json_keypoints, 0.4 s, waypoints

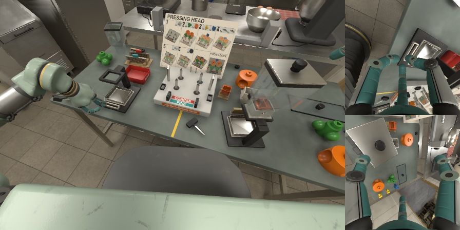R 403 -370 454, 54 -13 -83, 51 -74 44, 142, tips 0 -82 147, 71 41 147, -71 41 147. L 453 363 91, 30 -8 -95, 72 67 18, 16, tips 0 16 147, 14 -8 147, -14 -8 147. Base. Head 3 55. Camera 96 4 561, 57 3 -82, 6 -100 0
{"right": {"points": [338.3, -355.3, 553.5, 361.7, -310.5, 417.8, 444.2, -430.4, 489.3], "thumb": [0.0, -81.8, 146.7], "index": [70.7, 40.8, 146.7], "middle": [-70.7, 40.8, 146.7]}, "left": {"points": [416.0, 372.2, 205.1, 465.4, 374.9, 94.3, 439.6, 351.3, 88.0], "thumb": [0.0, 15.8, 146.8], "index": [13.5, -7.9, 146.6], "middle": [-13.7, -8.0, 146.7]}, "base": [0.0, 0.0, 0.000], "head": [0.059, 0.965]}

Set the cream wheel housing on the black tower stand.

{"right": {"points": [338.1, -355.3, 553.5, 361.6, -310.4, 417.8, 444.0, -430.3, 489.3], "middle": [-70.7, 40.8, 146.8]}, "left": {"points": [400.9, 250.3, 249.0, 455.3, 250.2, 139.8, 425.8, 217.2, 134.2], "thumb": [0.0, 20.8, 146.8], "index": [17.5, -9.9, 146.6], "middle": [-17.7, -10.0, 146.7]}}
